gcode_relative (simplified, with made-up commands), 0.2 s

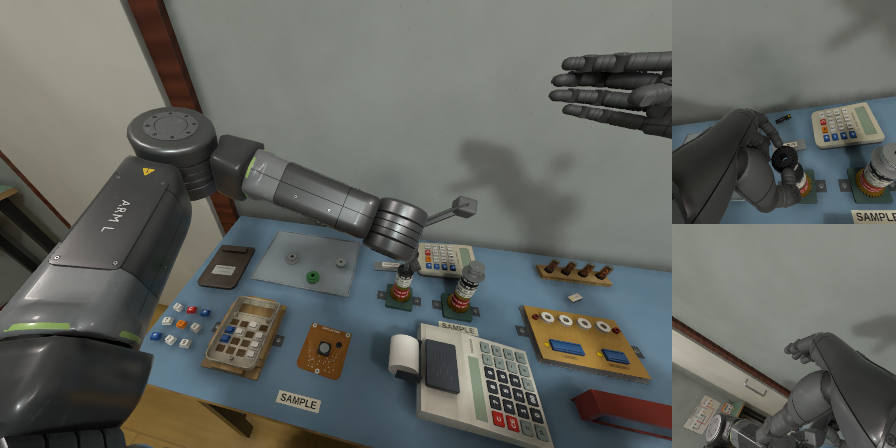R 461 -115 504, -20 98 -3, 98 19 -1, 96, tips 15 -12 123, 21 106 124, 4 106 125, -13 107 122, -28 104 102. L 496 22 163, 17 -33 -93, -89 -46 0, 18, tips 17 -24 107, 17 -69 108, 7 -45 62, -10 -43 56, -22 -42 51. Camera 103 29 568, 70 28 -65, 36 -93 -2

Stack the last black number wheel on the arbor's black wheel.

T1 G91 G1 X-0.1 Y0.5 Z0.0
T2 G91 G1 X-0.5 Y0.3 Z-11.8 A0.0 B0.0 C0.0 S2.9
